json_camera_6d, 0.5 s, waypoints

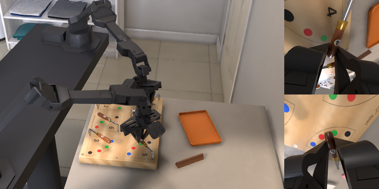R -7 167 1423, -1 78 62, 80 -36 47, 12. L 21 47 1583, 17 93 32, 80 6 -60, 11. Camera 1034, 3 -79 -61
{"right": {"position": [-0.007, 0.167, 1.423], "rotation": [-0.593, -0.504, 0.628, 0.805, -0.364, 0.469], "gripper": 0.012}, "left": {"position": [0.021, 0.047, 1.583], "rotation": [0.579, -0.351, 0.736, 0.798, 0.060, -0.599], "gripper": 0.011}}

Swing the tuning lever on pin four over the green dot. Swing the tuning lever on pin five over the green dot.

{"right": {"position": [-0.008, 0.166, 1.420], "rotation": [-0.598, -0.501, 0.625, 0.801, -0.360, 0.477], "gripper": 0.040}, "left": {"position": [0.022, 0.046, 1.583], "rotation": [0.574, -0.352, 0.740, 0.802, 0.060, -0.594], "gripper": 0.040}}
